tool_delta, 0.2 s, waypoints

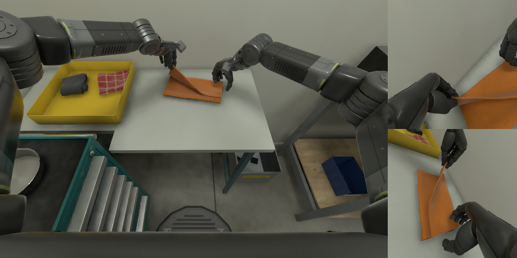R 118 471 546, 3 100 1, -60 1 80, 50, tips 15 14 124, 21 79 126, 4 80 125, -12 80 122, -28 81 110. L -92 426 605, 3 99 13, -27 14 -95, 0, tips 14 -41 125, 22 -53 126, 4 -45 124, -13 -47 122, -28 -49 109. Base. Head 0 55. Camera 532, 0 83 56, 100 0 0

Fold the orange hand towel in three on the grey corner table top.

R518496493487500532501t500500500i500501500m500500500r500500500l500500500 L500501500498500500500t503480492i498513495m501501499r500499500l500499500 B500500500
